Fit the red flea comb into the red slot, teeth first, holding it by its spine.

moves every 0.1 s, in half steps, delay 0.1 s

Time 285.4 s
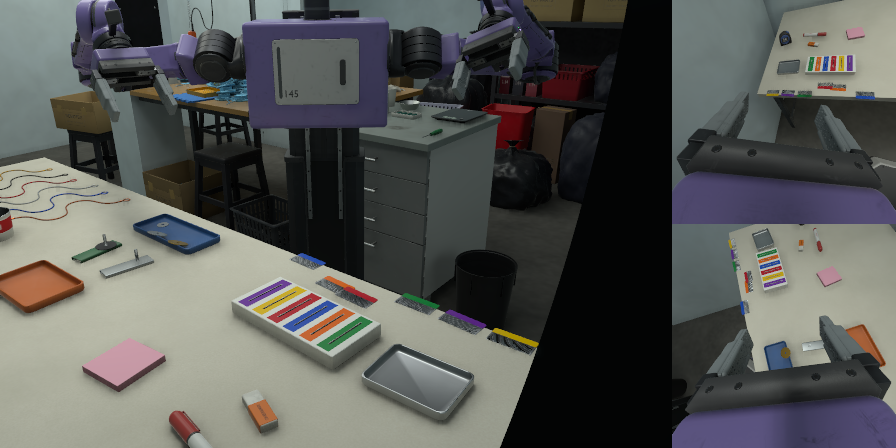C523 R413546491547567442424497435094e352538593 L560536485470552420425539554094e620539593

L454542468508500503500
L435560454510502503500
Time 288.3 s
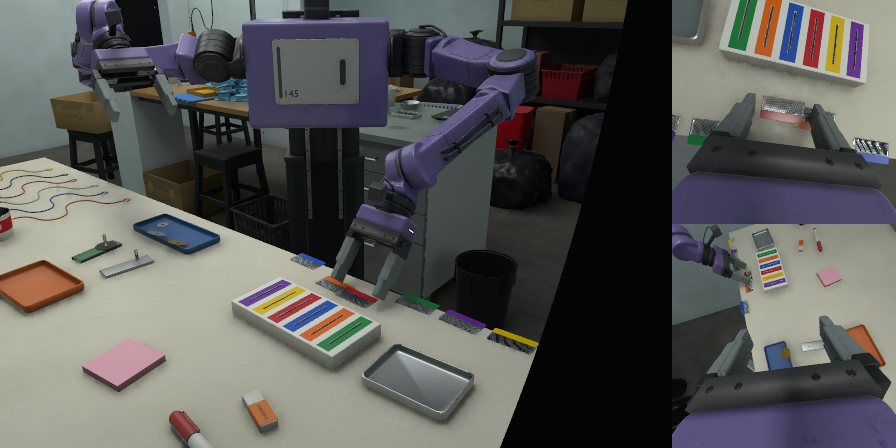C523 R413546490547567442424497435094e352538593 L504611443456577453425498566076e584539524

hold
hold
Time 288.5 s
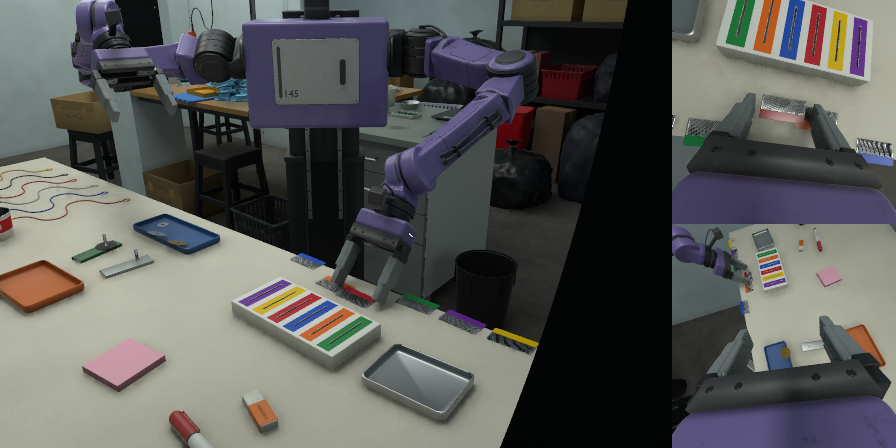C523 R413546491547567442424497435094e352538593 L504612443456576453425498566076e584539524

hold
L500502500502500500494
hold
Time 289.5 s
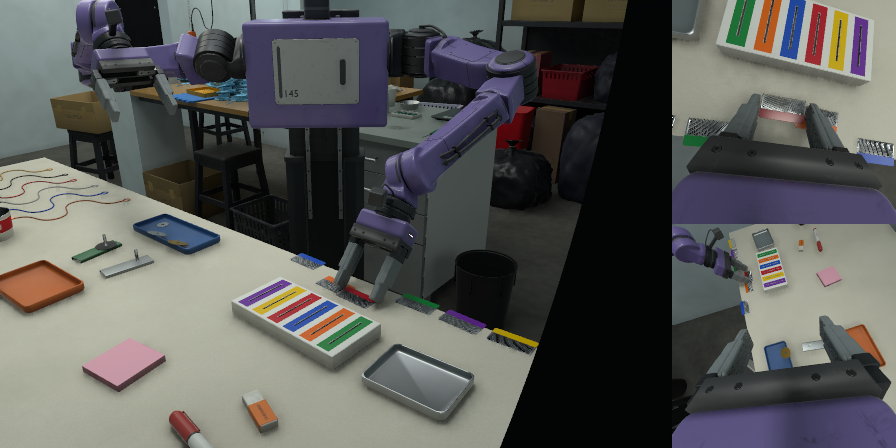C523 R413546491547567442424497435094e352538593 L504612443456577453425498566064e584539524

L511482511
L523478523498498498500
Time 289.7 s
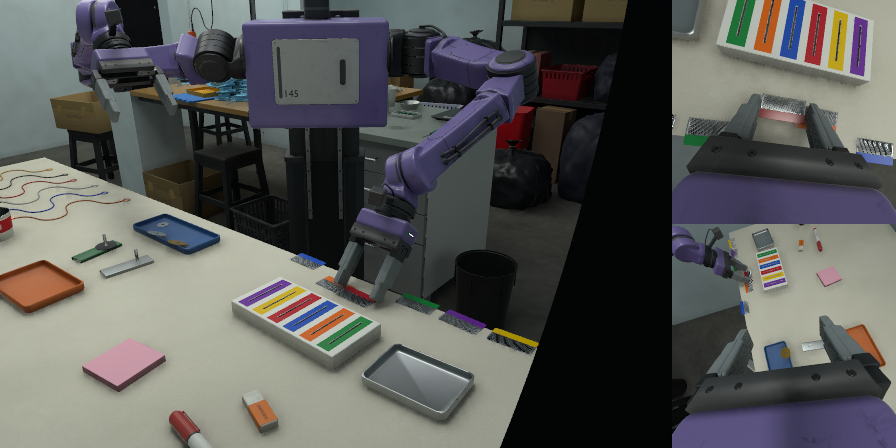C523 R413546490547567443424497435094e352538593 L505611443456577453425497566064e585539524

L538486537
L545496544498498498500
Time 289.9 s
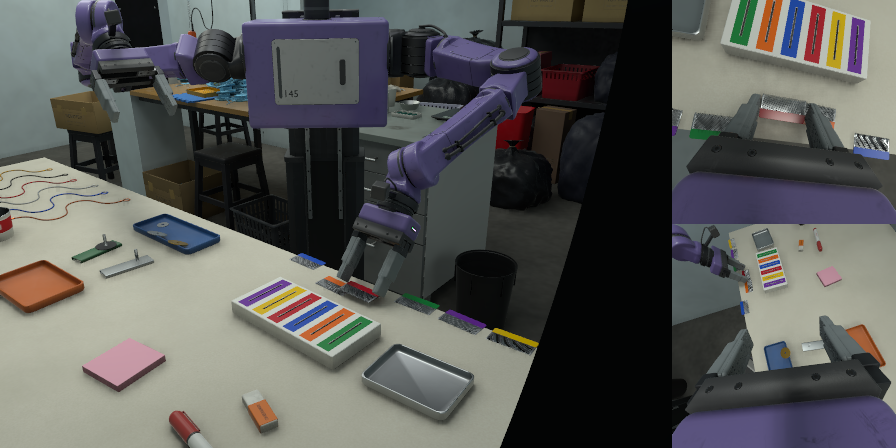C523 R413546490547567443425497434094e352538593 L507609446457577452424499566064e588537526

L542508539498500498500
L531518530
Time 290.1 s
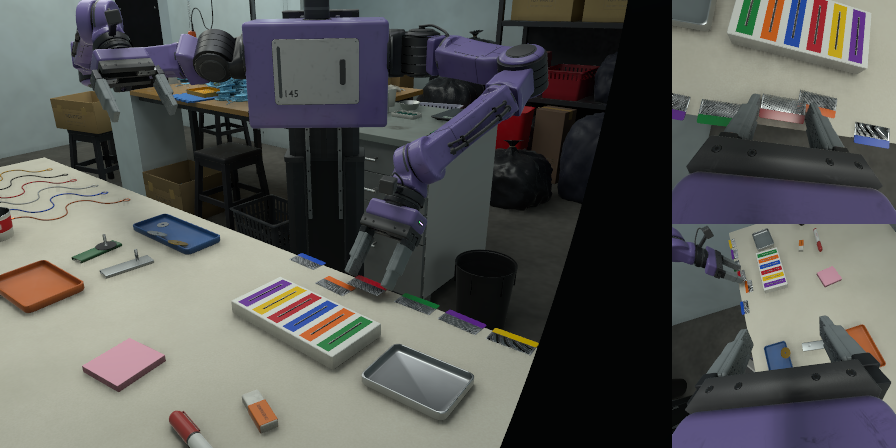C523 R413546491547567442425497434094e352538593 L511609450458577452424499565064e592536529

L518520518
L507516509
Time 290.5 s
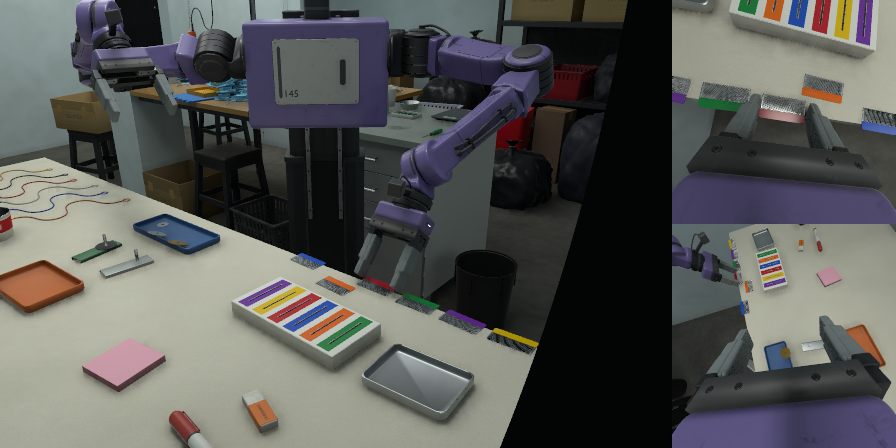C523 R413546490547567443424497435094e352538593 L513612452458577452424500566064e594537531

hold
L500500500500498500510
L500500500500498500505
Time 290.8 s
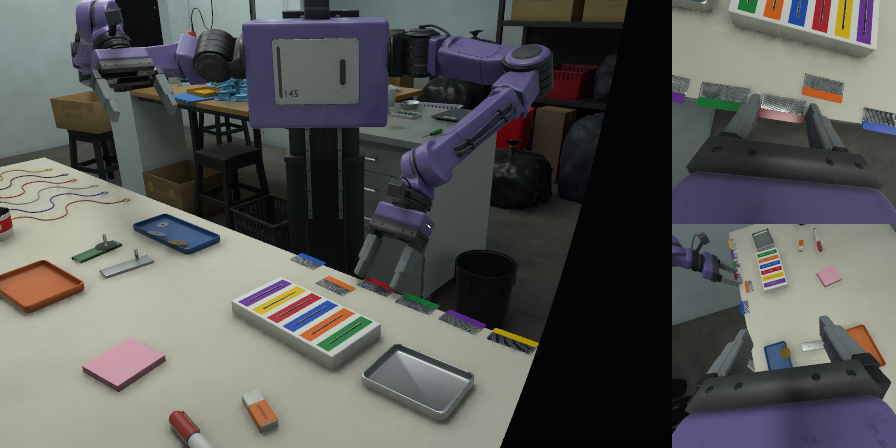C523 R413546491547567442424497435094e352538593 L513612452458577452424500566064e594537531

hold
L500500500500500500500
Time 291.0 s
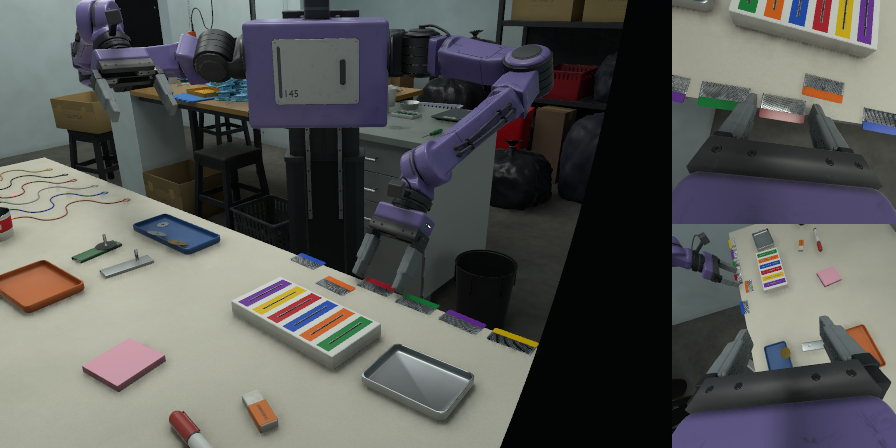C523 R413546490547567443424497435094e352538593 L513612452458577451424500565069e594537531

L502498500
L504494502
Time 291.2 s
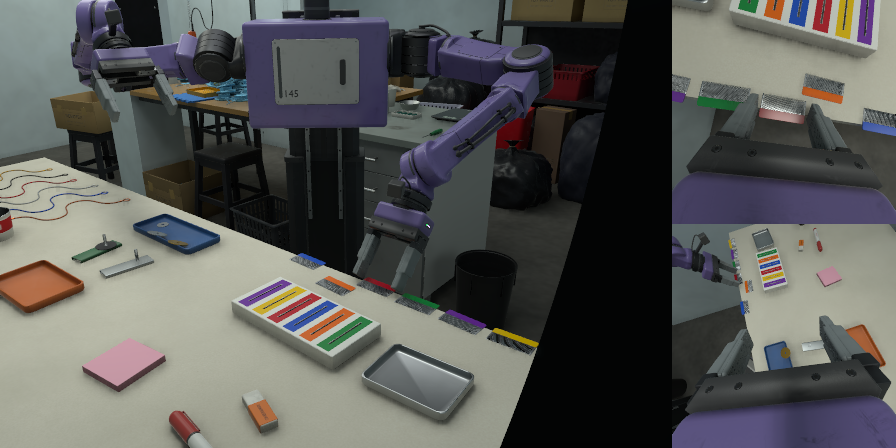C523 R413546491547567442424497435094e352538593 L513612452458577451424500565069e594537531

L505488505498502500500
L507486509488508499500
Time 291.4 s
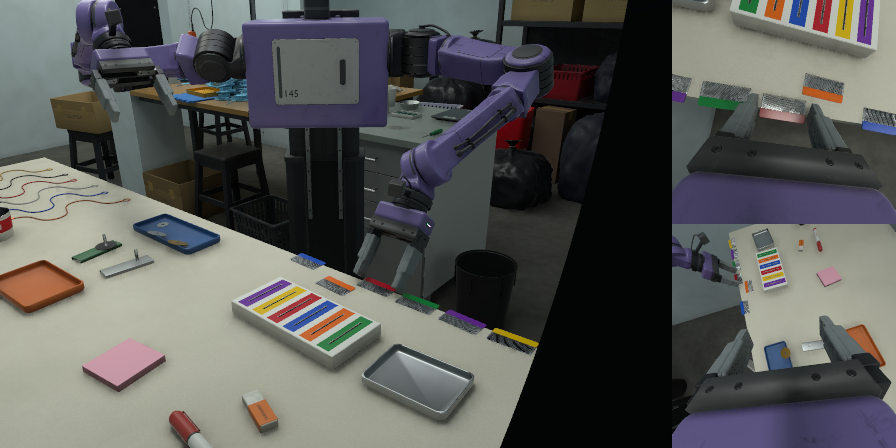C523 R413546490547567443424497434094e352538593 L514611452458577451424500565069e594537531

L509488511478516497500
L510492513468522496500
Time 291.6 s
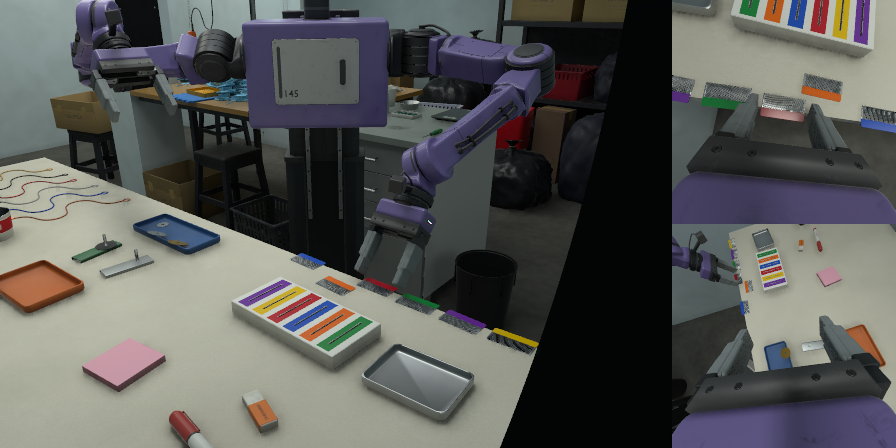C523 R413546490547567443425497434094e352538593 L514610453457575449426504568069e596537532

L510494515462526497500
L510496515458528497500
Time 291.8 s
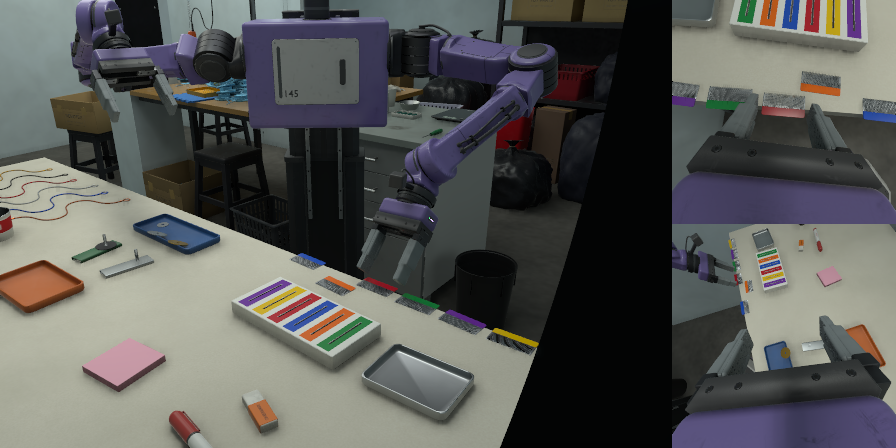C523 R413546491547567443425497434094e352538593 L515610454454570445431512572069e599538535

L508498517458530497495
L506498517458530497500
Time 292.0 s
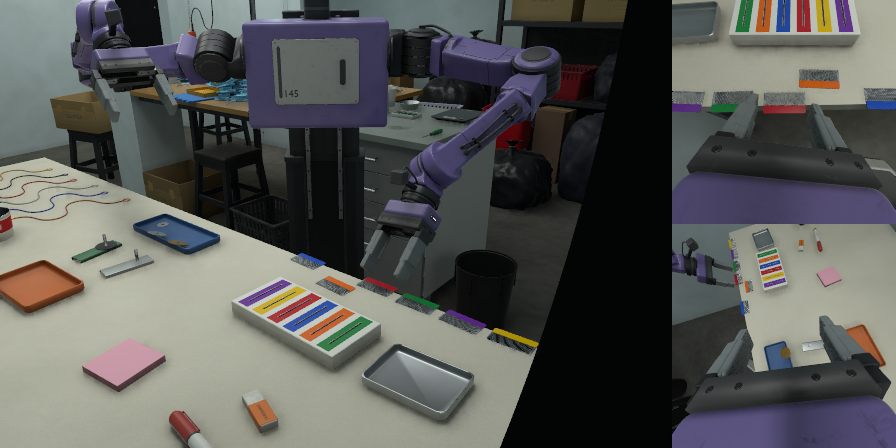C523 R413546491547567443425497434094e352538593 L516609455450563441437521575064e601540538

L506500517458530497494
L504502517458530497500
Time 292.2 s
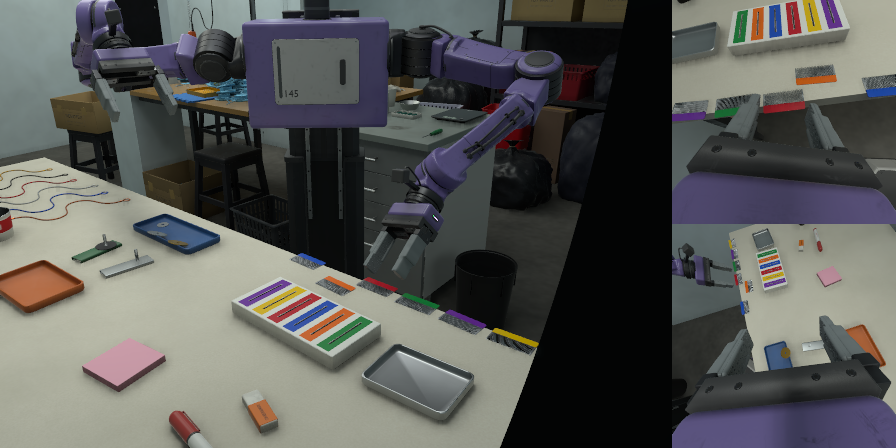C523 R413546491547567443425497434094e352538593 L516609457446557438444531577058e603543541

L504502517458530497495
L502504514456530497500
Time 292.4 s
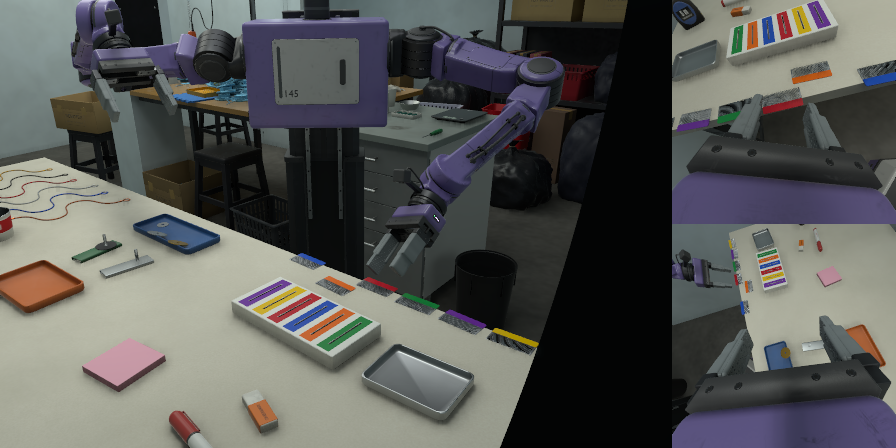C523 R413546491547567443425497434094e352538593 L516609458441550437451540577053e605547544

L502504514456530497495
L502506514456528497500
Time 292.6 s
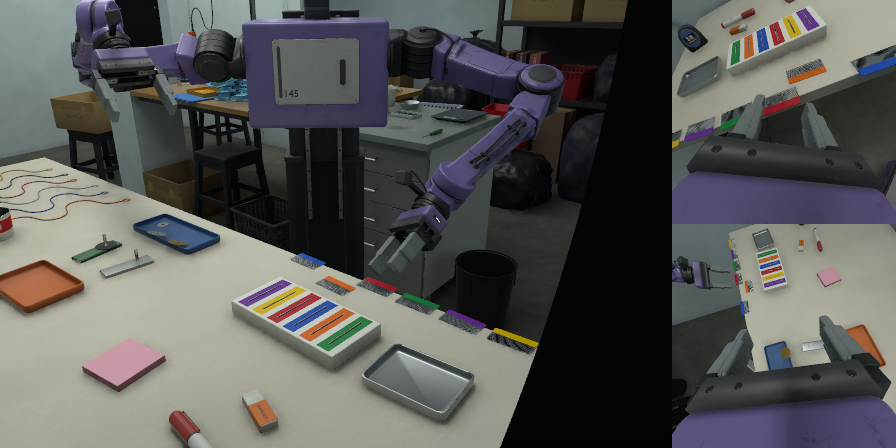C523 R413546491547567443425497434094e352538593 L516610459436543436458550576048e606552548

L502506514458528497495
L500508514458528495500
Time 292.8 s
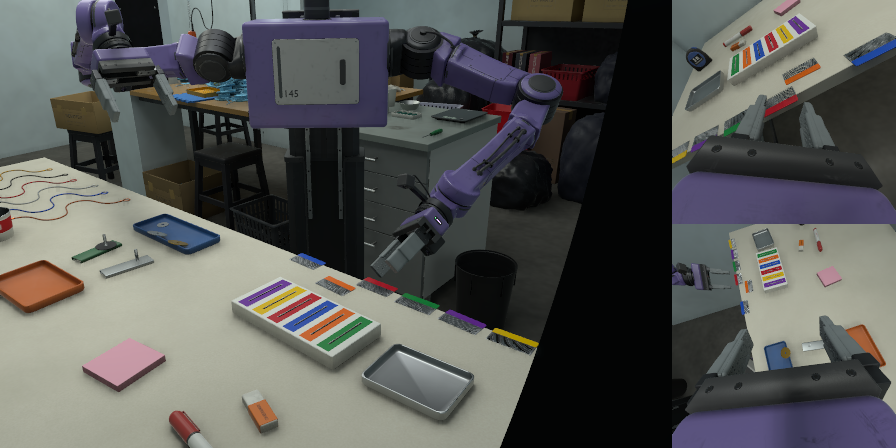C523 R413546491547567443425497434094e352538593 L517610460431536437465559572043e607557552

L501508512458530495494
L499508512456530497500
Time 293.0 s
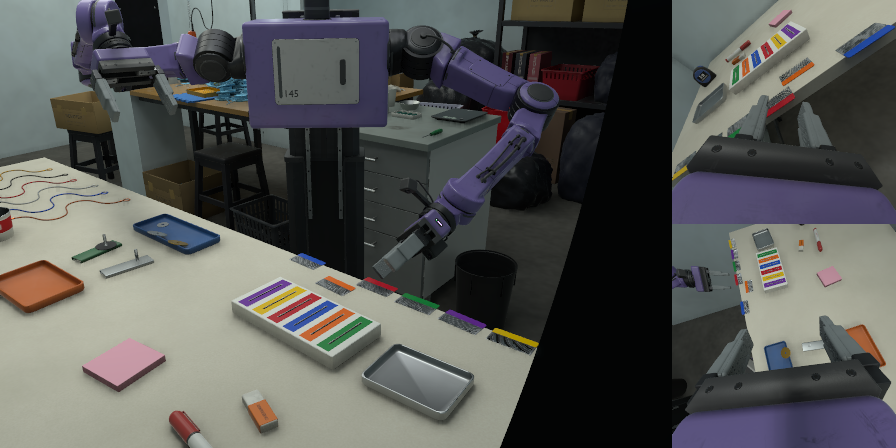C523 R413546491547567443425497434094e352538593 L517611461427530439472568568037e606562554

L499508510456530497495
L497508510458530497500
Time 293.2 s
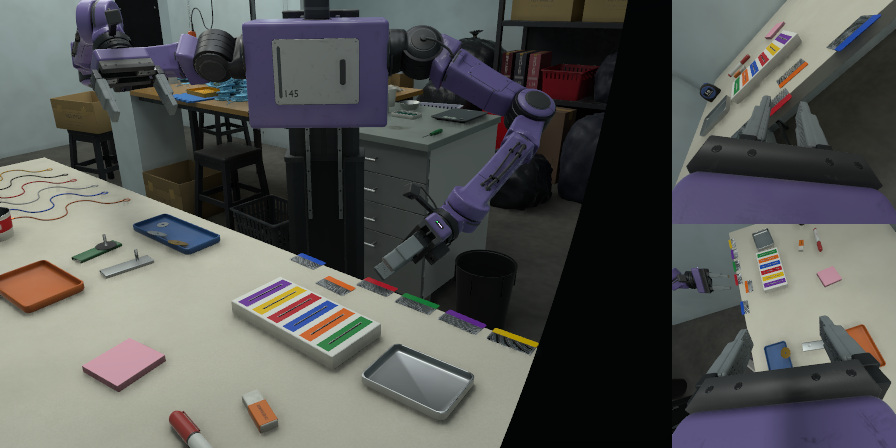C523 R413546491547567443425497434094e352538593 L516611462422524442478576561032e605566556

L497508510458528497495
L495506507458530497500
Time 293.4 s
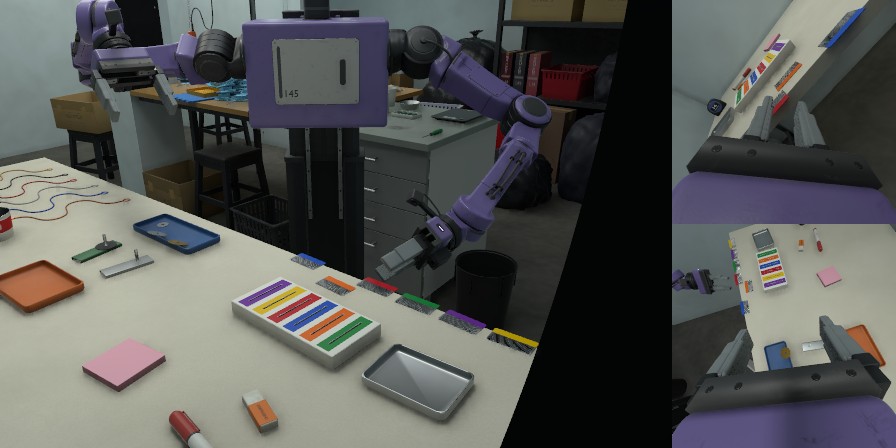C523 R413546491547567443425497434094e352538593 L516612463417518447484583553027e603569557

L495506507458530497497
L496506503458530497500
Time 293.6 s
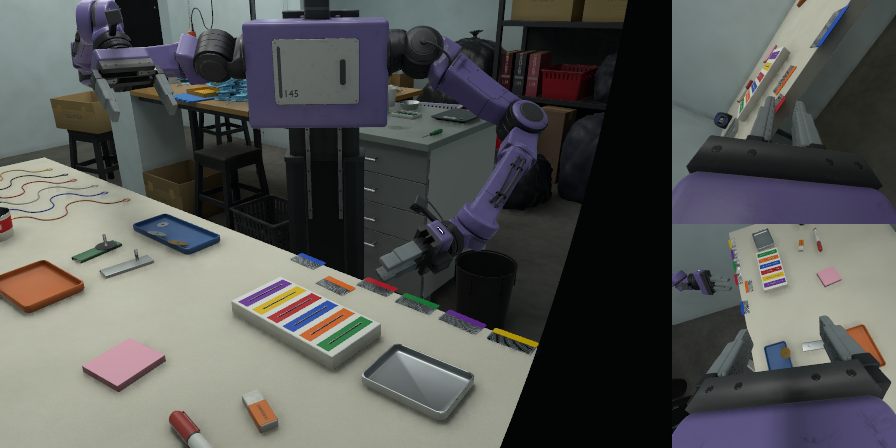C523 R413546491547567442425497434094e352538593 L516613463413513452489589544024e602571557

L494506503458530497500
L494506501458528497500
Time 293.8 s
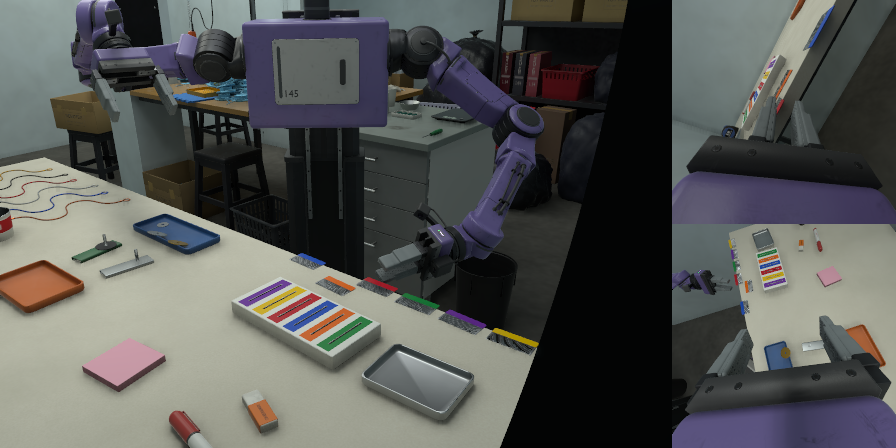C523 R413546491547567442424497435094e352538593 L515613464410508458493594534024e599574555

L494504501458528497500
L494504499458528495500
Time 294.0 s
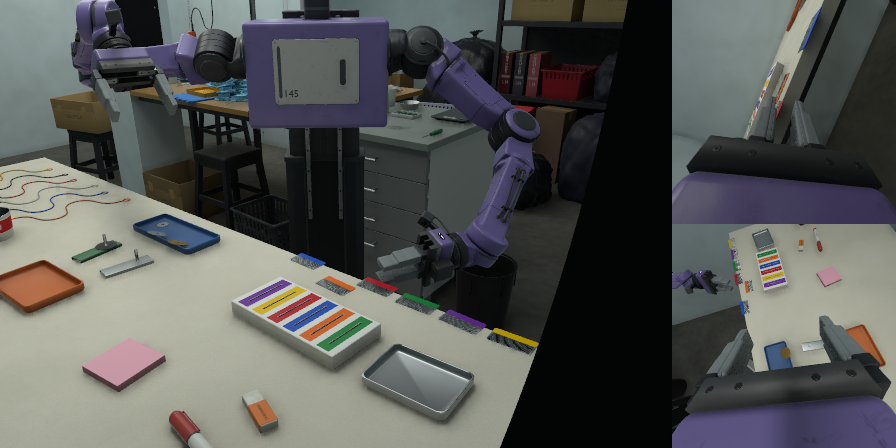C523 R413546491547567442424497435094e352538593 L515614464407504465496597523024e596575553

L494504499460528495500
L494502497466524496500
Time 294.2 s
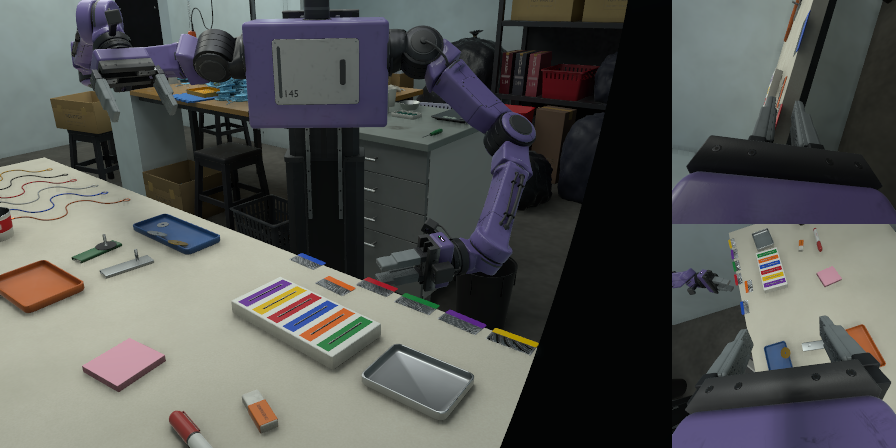C523 R413546491547567442424497435094e352538593 L515614464404502472499599511024e593576550

L496502498474518497500
hold
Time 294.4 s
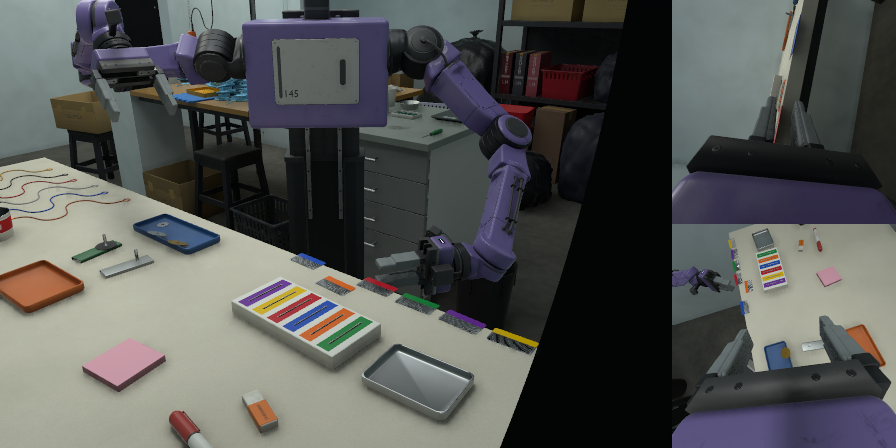C523 R413546490547567442424497435094e352538593 L514614464403500478500600503024e590577548

L498500500
L498500502498502500500
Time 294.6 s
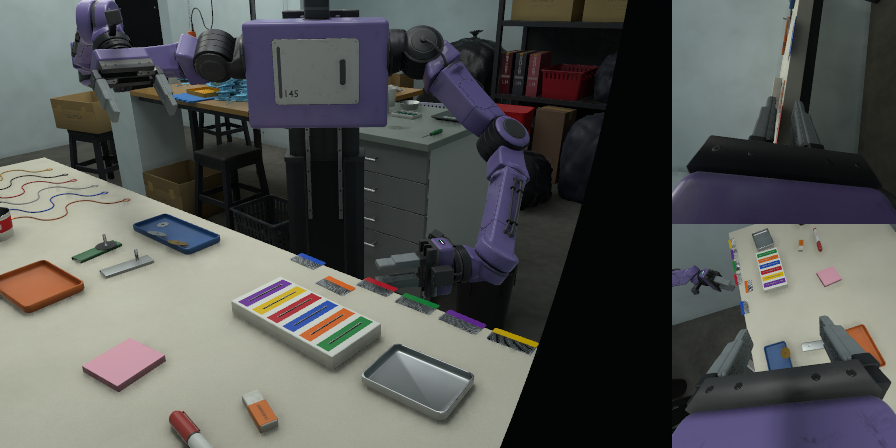C523 R413546490547567442424497435094e352538593 L514614463402500479500600500024e590577547

hold
L500500500
hold
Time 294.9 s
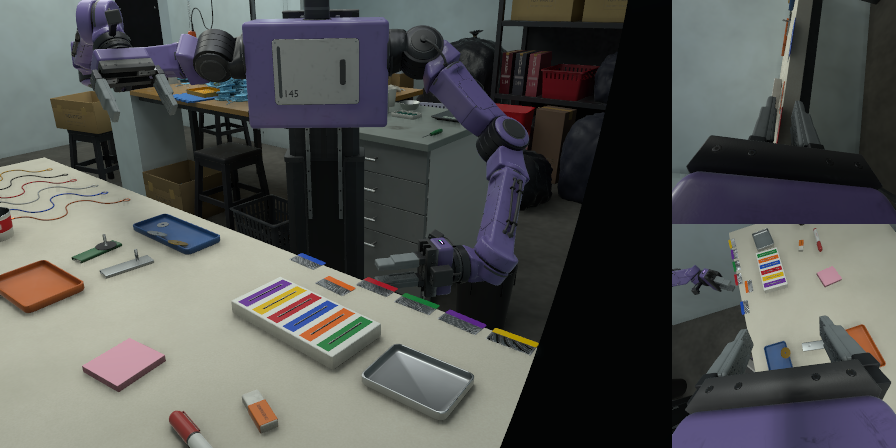C523 R413546491547567442424497435094e352538593 L514614464402500480500600500024e589577547

L499498496500500500497
L493498491
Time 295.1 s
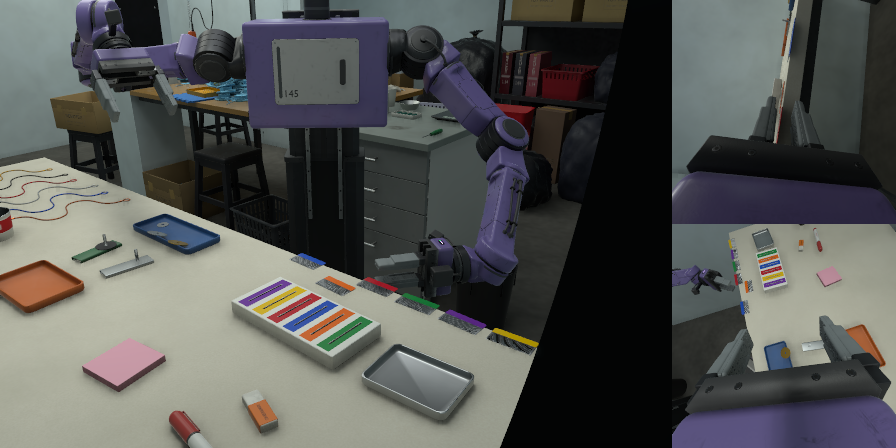C523 R413546491547567442424497435094e352538593 L514614463402500480500600500022e589577547

L488498484500500500496
L484500480
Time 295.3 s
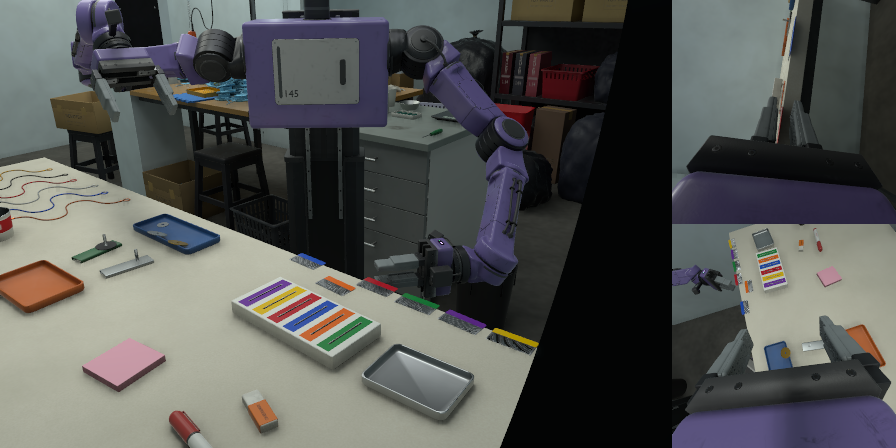C523 R413546491547567442424497435094e352538593 L513614462402500480500600500018e588577546

L484500482
L486500484
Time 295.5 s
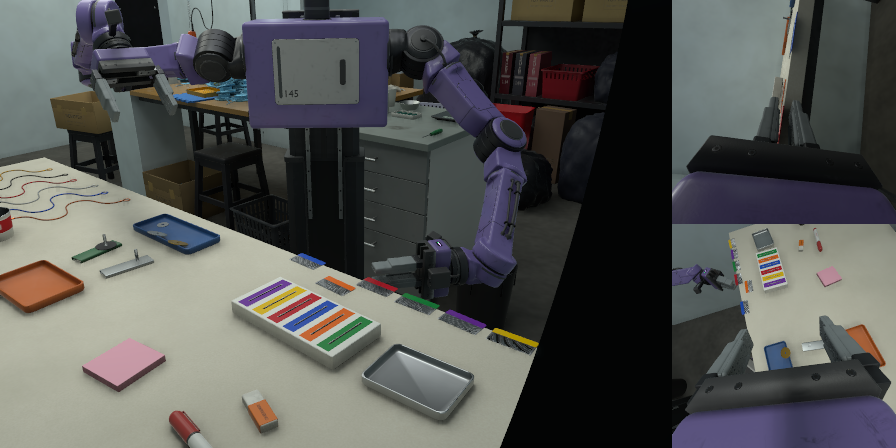C523 R413546490547567442424497435094e352538593 L512614461402500480500600500018e586577544

L491498489
L495498493
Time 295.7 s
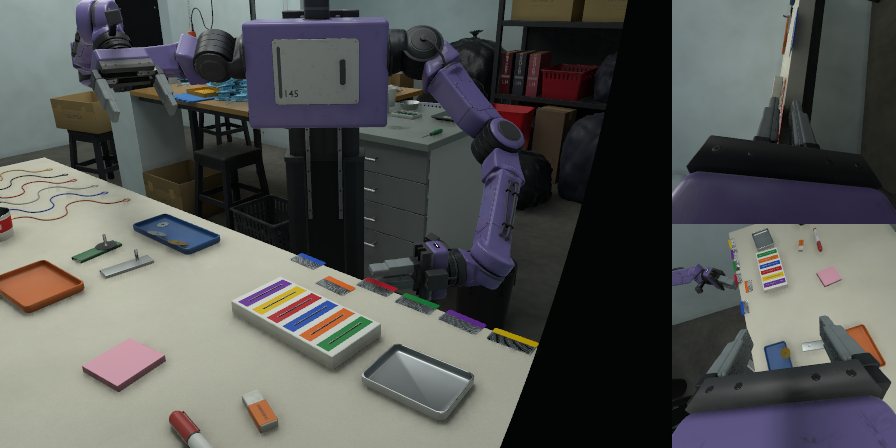C523 R413546490547567442424497435094e352538593 L511614460402500480500600500018e585577543

L496500498
hold
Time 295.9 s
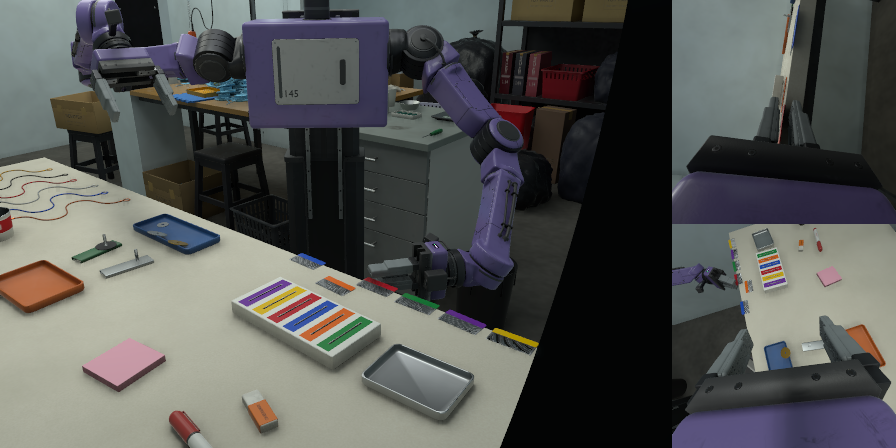C523 R413546491547567442424497435094e352538593 L510614459402500480500600500018e585577543

L500500500500500500483
hold
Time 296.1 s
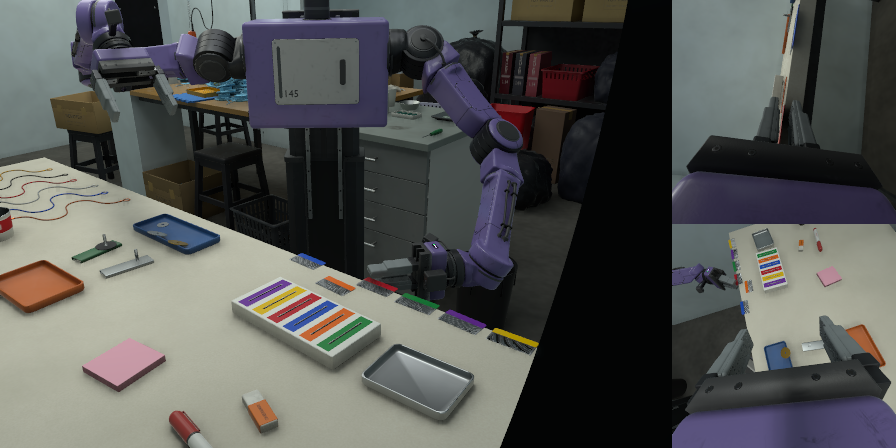C523 R413546491547567442424497435094e352538593 L510614459402500480500600500013e585577543

hold
L500500500
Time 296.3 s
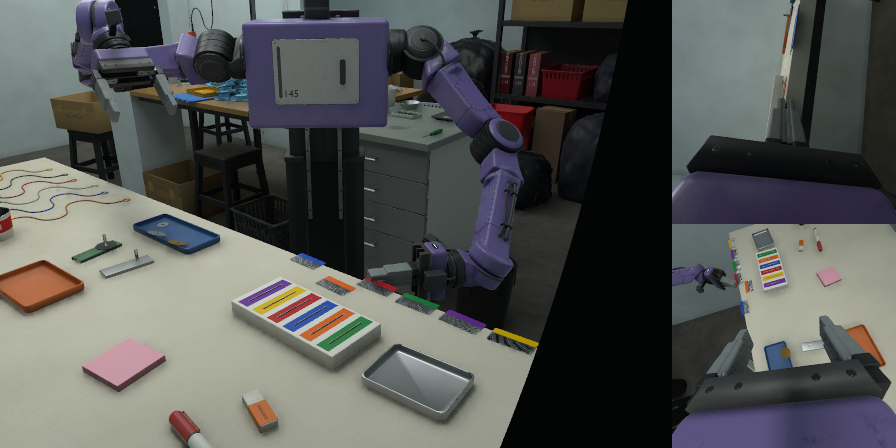C523 R413546491547567442424497435094e352538593 L510614459402500480500600500000e585577543

L500498500
L500488500
L500474500
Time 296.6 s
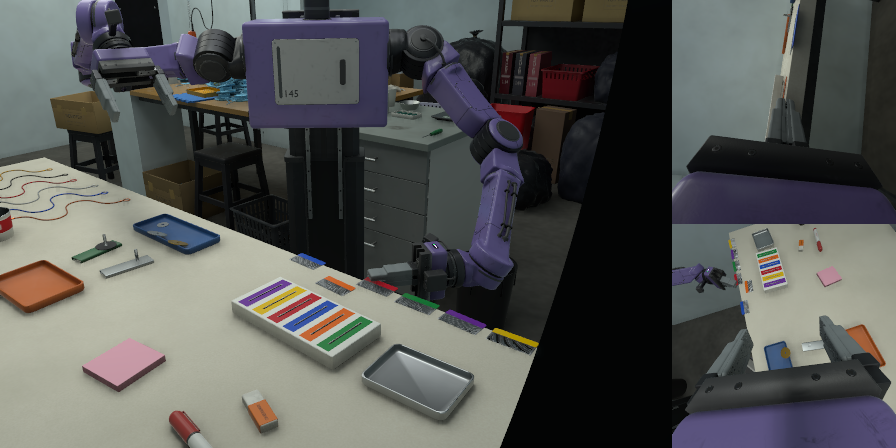C523 R413546490547567443424497435094e352538593 L510614459402500480500600500000e585577543

L496456498
L493446493
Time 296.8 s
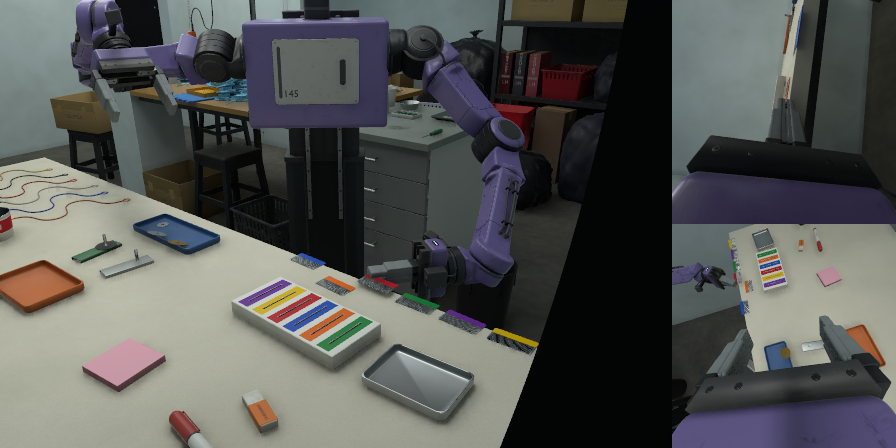C523 R413546490547567443425497434094e352538593 L510611459402500480500600500000e587576543

L488448486
L484460482
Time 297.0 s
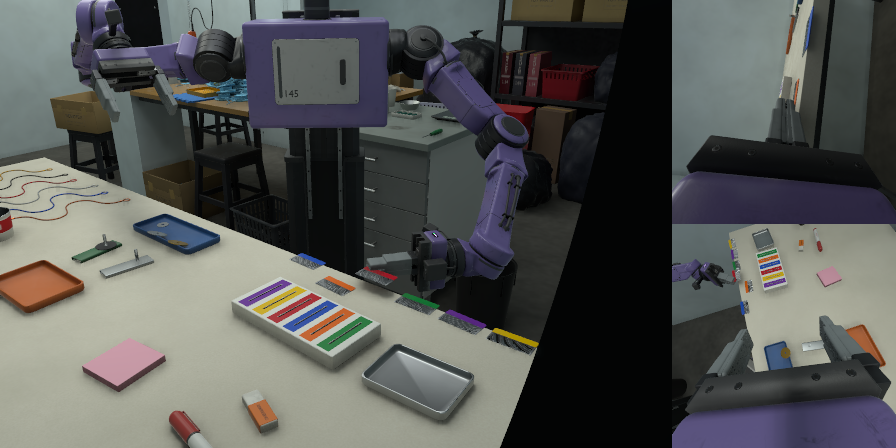C523 R413546491547567442425497434094e352538593 L509606458402500480500600500000e588574543

L486476484
hold
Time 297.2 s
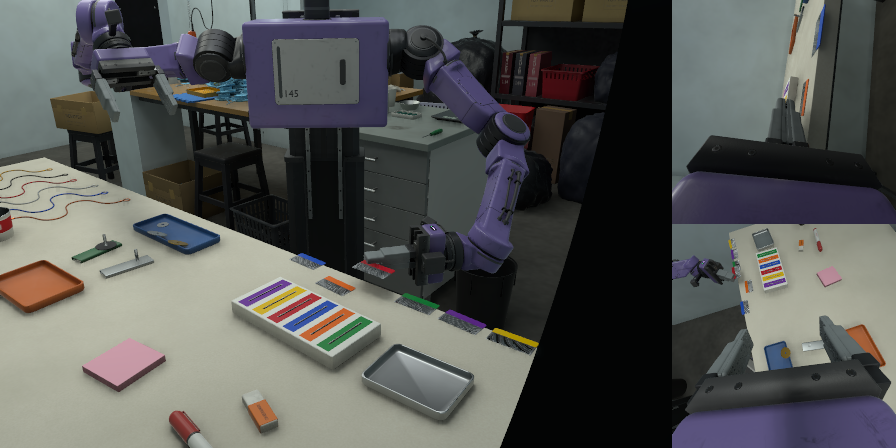C523 R413546491547567442424497435094e352538593 L508604457402500480500600500000e588573542

hold
hold
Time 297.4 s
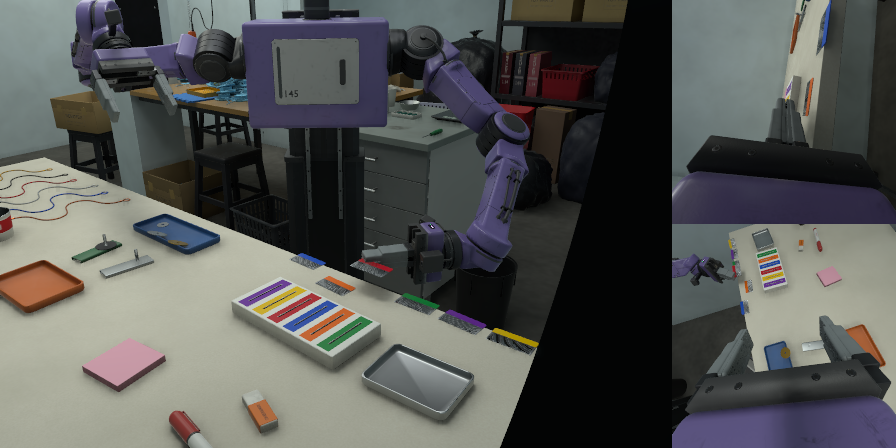C523 R413546490547567443424497435094e352538593 L508603456402500480500600500000e588573541

hold
L496496498508494501500
L493490493516488502500
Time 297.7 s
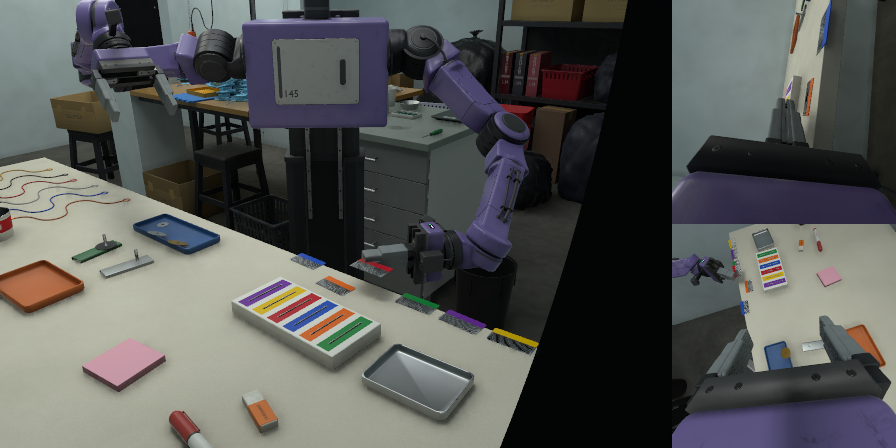C523 R413546491547567442424497435094e352538593 L508603456402500480500600500000e588573541

L489484489528480501500e522496515
L486480484534476502500
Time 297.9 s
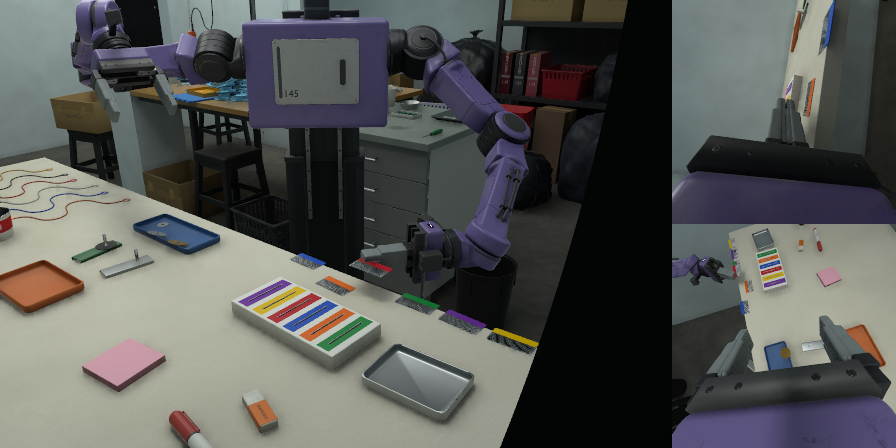C523 R413546490547567443424497434094e352538593 L507602456403501476500600505000e589573542

L480478479540472503500
L479478475540472503500
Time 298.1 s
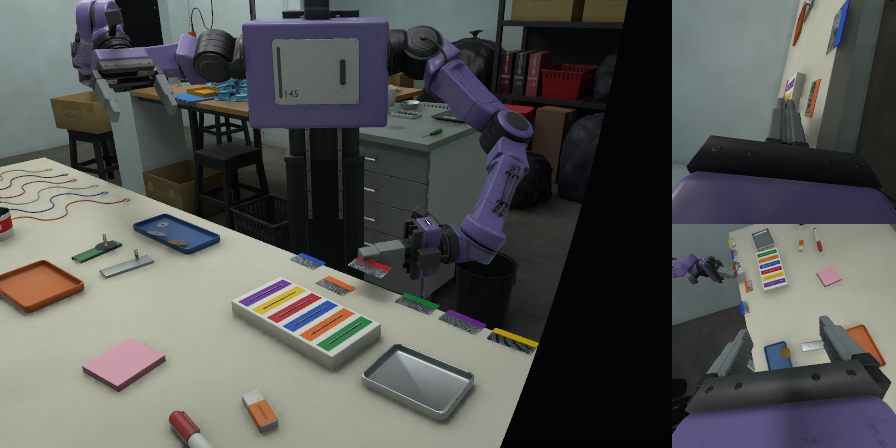C523 R413546491547567443425497434094e352538593 L506601454405503470499599515000e591572543

L475480473540472503500
L475480473540472503500
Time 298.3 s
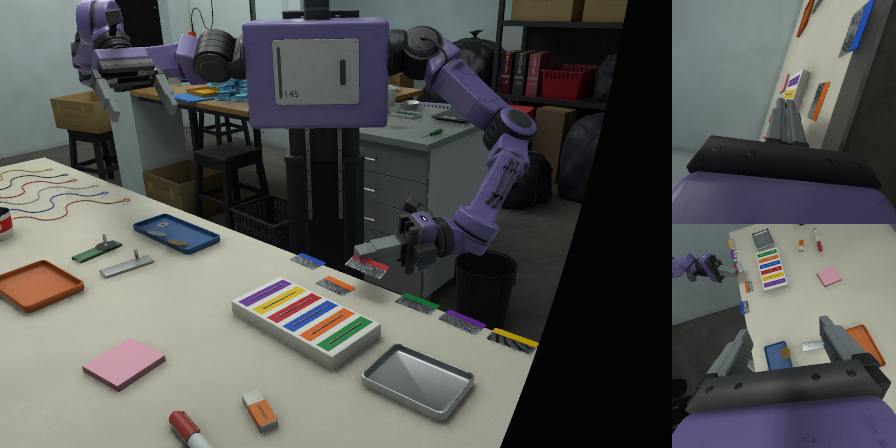C523 R413546491547567442424497435094e352538593 L504599452407506463496596526000e593570543

L473480471542470501500
L471482470542470501500
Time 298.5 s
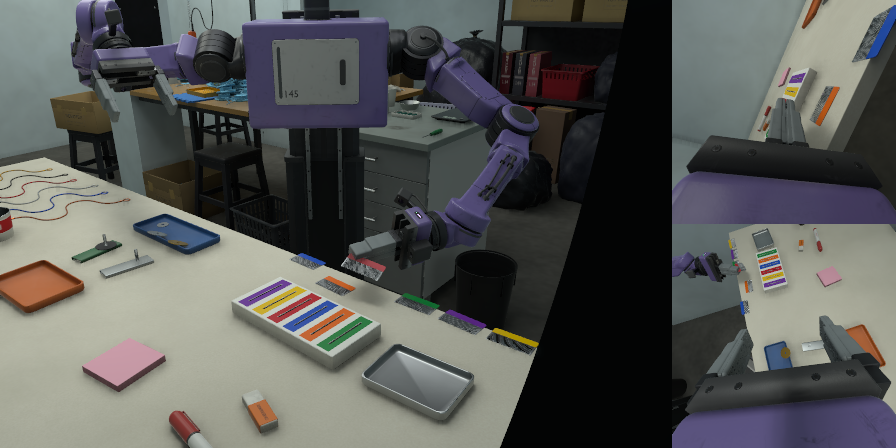C523 R413546490547567442424497435094e352538593 L502597450410510457493593536000e593568542

L470482468542470501500
L470484468540472503500
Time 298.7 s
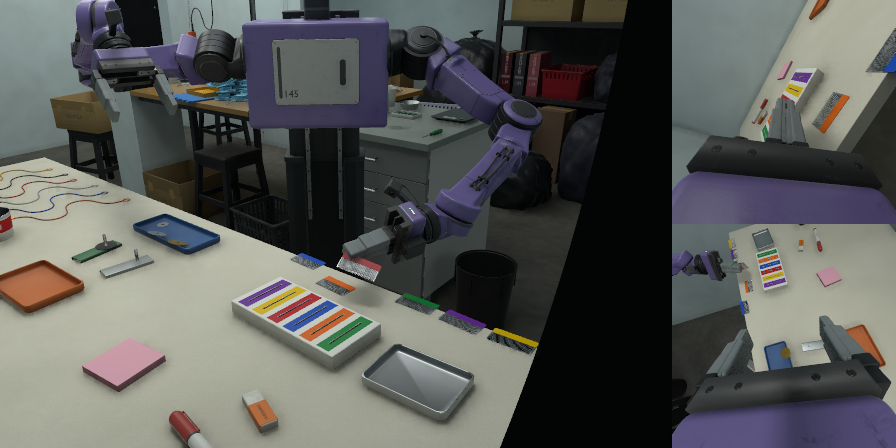C523 R413546491547567442424497435094e352538593 L499596447414515451489588547000e593564539

L468484466540472503500
L468488466540472501500
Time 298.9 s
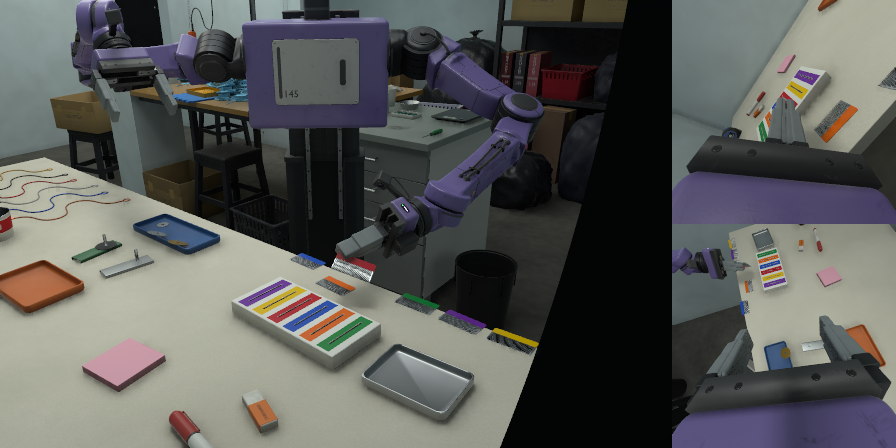C523 R413546491547567442424497435094e352538593 L497595445418520446484582555000e592559536

L468488466540470501500
L468490466540470501500
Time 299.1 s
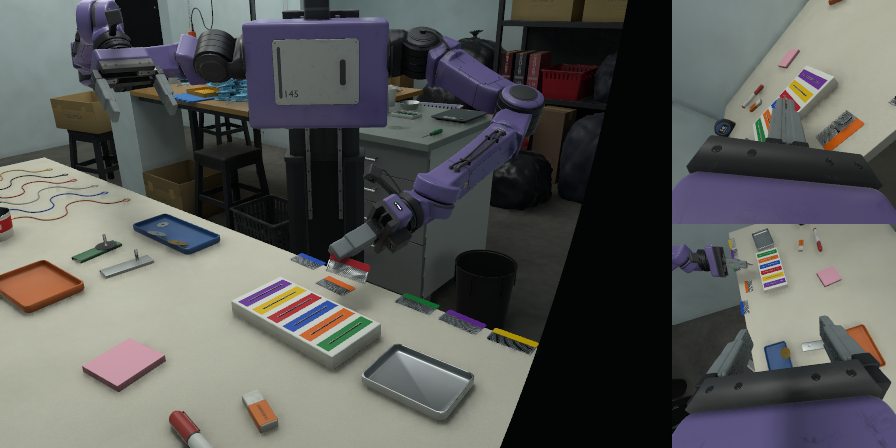C523 R413546490547567442424497435094e352538593 L494594442422526443479575563000e590552531

L470492466540470501500
L470494464542472501500
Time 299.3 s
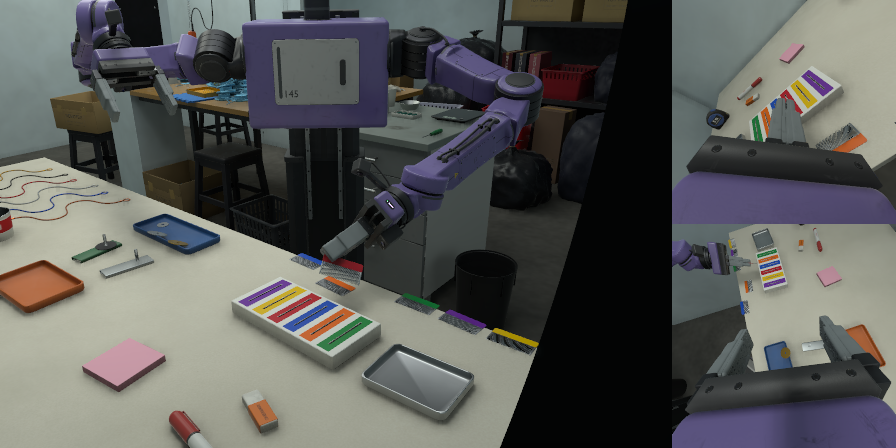C523 R413546490547567442424497435094e352538593 L491593439427532440473567569000e587545526

L470494464542472501500
L472496464542470501500
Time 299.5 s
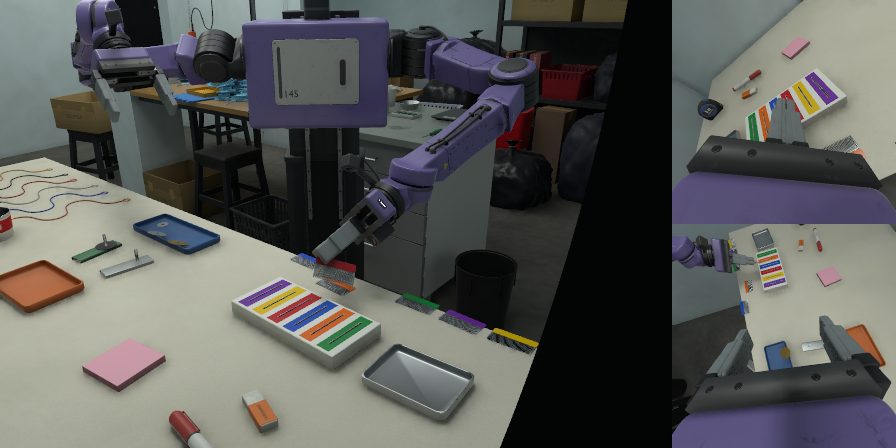C523 R413546491547567442424497435094e352538593 L488593436431539439467558574000e581537522

L472498468540470499500
L472500468540470499500
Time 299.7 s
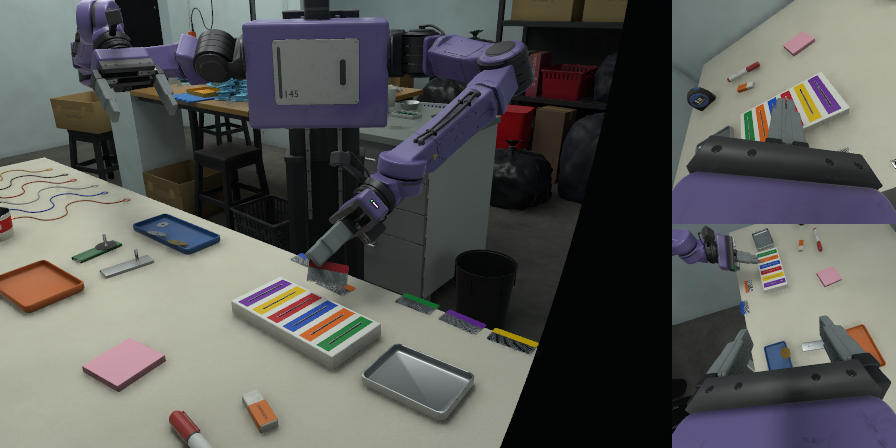C523 R413546490547567442424497435094e352538593 L486592433436546438461549578000e574528519

L473500471540470501500
L476502469542470501500
